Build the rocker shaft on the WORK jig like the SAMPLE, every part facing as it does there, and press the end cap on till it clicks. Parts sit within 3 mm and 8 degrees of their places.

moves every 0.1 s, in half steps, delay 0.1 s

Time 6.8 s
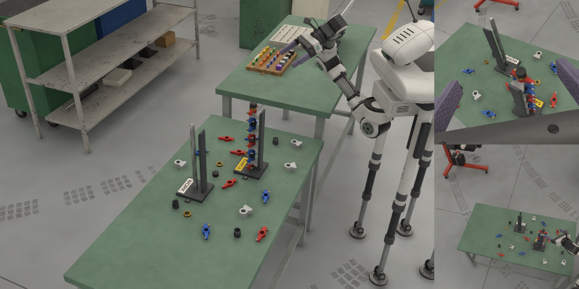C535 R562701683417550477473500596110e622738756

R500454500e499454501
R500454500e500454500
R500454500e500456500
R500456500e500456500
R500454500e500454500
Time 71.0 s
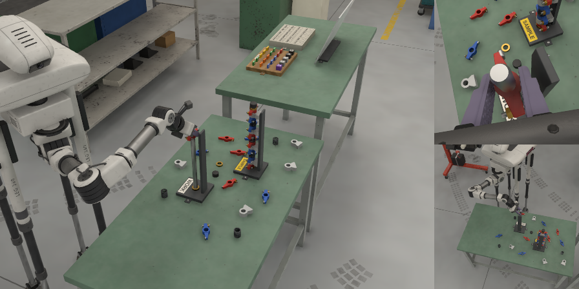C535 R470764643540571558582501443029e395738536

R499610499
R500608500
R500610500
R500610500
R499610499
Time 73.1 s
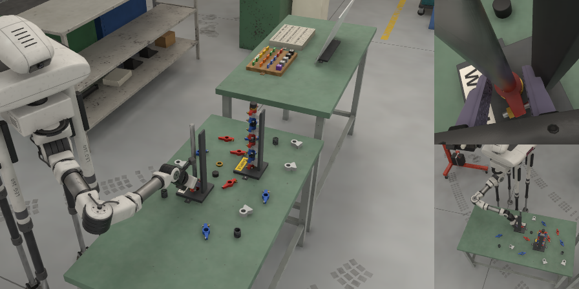C535 R469825644540571558582501443036e394770537

R473478461
R464486448
R464492445500500500511
R478494450
R498496460
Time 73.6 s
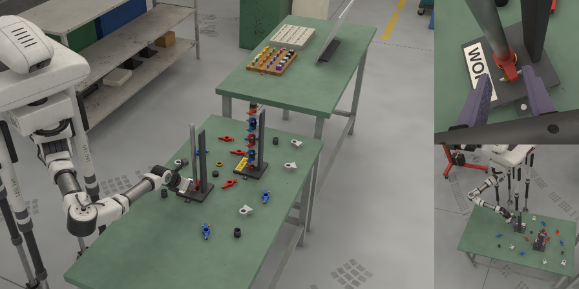C535 R462820633540571558582501443036e384765530

R530494465
R555494464
R580494457
R594494451
R604492446
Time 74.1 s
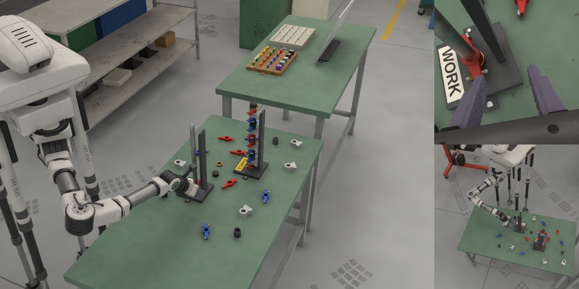C535 R474819623540571558582501443047e383763529

R605494445
R608496445
R605496445
R599496449
R586498454
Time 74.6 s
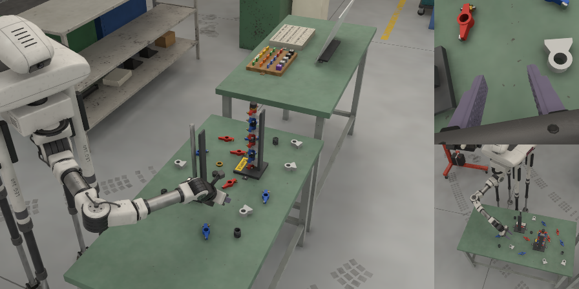C535 R500818609539571558582501443047e394767536

R571502465
R557508474
R542522490
R530536503
R519538512
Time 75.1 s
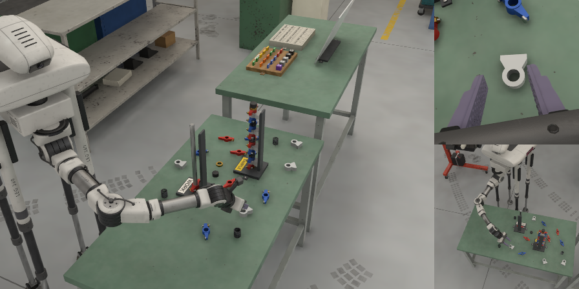C535 R515821603539571558582501443047e405770545

R512532511
R506518505
R503508503
hold
R500500500
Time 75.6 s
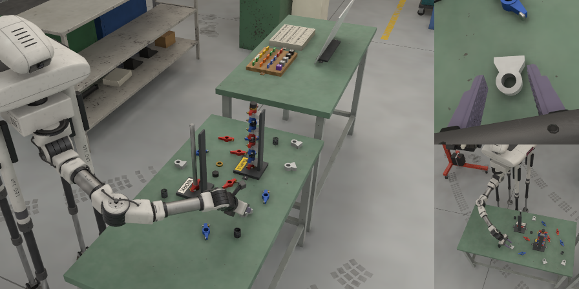C535 R518827605540571558582501443047e407773549

hold
R501504501
R503510506
R505518507
R503524506
R500526503
R499522501
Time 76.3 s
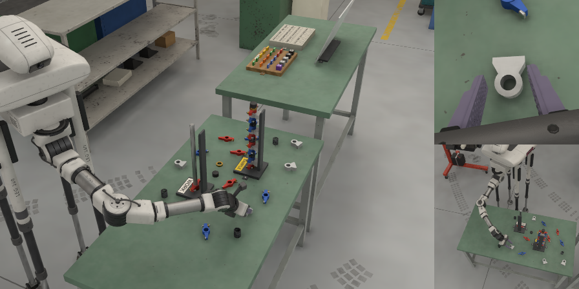C535 R518829606540571558582501443047e408775550

R500514500500500500460
R501508501500500500460
R501504501500500500460
R500502500
R499500499500500500460
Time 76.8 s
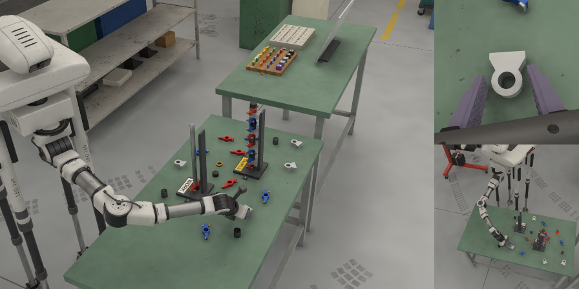C535 R518833606540571558582501443045e408777551

R500500500500500500467
R500500500
hold
hold
R500484500
R500466500
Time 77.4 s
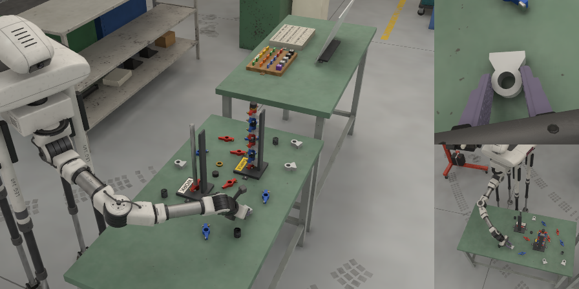C535 R518833606540571558582501443033e408777551

R499444499500502500500
R493432499500504500500
R482430499500512500500
R469430498501520499500
R459424497501530499500
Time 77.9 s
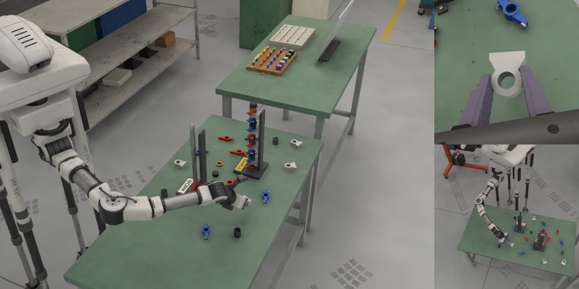C535 R516819606543572555578501438033e406769546

R453412495500536500500
R452404496500540500500
R455402496500540500500
R462398494501540501500
R467394491501540501500
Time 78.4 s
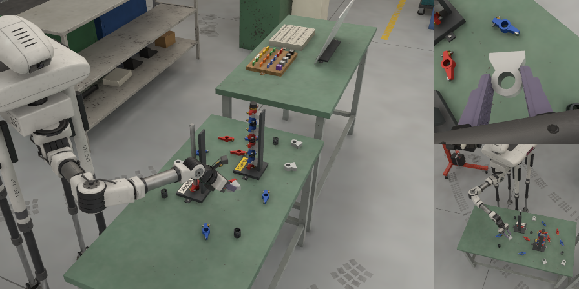C535 R505796604559571538555499416033e395746535

R471390493501542501500
R473388497500542500500e476414511
R469392504500542500500e486448509
R465396514500540500500e500478508
R456404530501540501500e515488514
